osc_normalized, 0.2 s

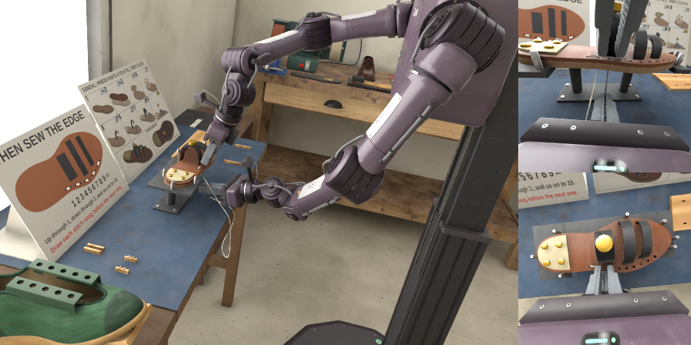R 564 25 134, 31 -1 -95, -2 -100 0, 10. L 564 27 44, 96 -13 -25, -13 -99 0, 1. Base. Camera 269 1064 646, 13 -89 -44, -97 -21 14

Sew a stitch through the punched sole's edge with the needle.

[0.000, 0.000, 0.000, 0.000, 0.000, 0.000, 0.81, 0.002, -0.002, 0.063, 0.000, 0.000, 0.000, 1.00, 0.000, 0.000, 0.000]
